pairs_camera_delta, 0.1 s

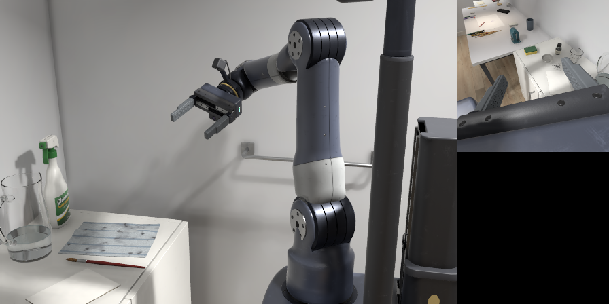R -84 -64 1353, -62 56 -55, -79 -41 46, 92. Camera 1554, -1 -95 -32

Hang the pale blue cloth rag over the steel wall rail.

position x=-16 y=+27 z=+20 rotation rx=+0.0 ry=+8.4 rz=-1.5 grip=-7
